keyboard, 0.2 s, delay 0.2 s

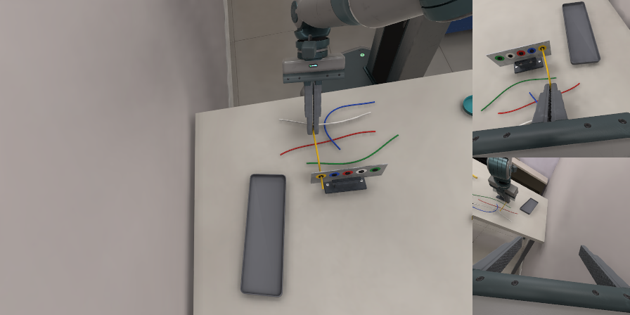R -171 431 864, -17 40 -90, -93 -37 1, 128. L 64 650 402, -4 81 -59, -100 -1 5, 3. Camera 728, -16 87 46, 98 18 0

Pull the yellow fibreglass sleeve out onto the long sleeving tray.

L> a1 r21 w18 i1 x3
